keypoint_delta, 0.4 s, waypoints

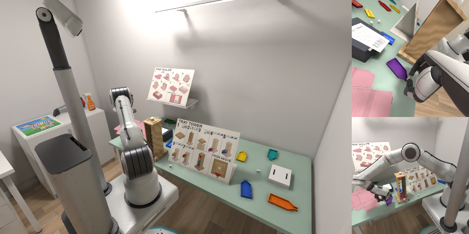R -328 705 1086, 0 100 1, 73 0 -68, 4, tips 25 48 154, 26 82 156, 9 64 89, -15 61 79, -31 60 72. Base. Camera 1561, -2 42 91, 100 5 0

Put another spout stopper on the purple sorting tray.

R523513491508501499493500499t501506498i501494498m500500500r500501500l501500500 B500500500
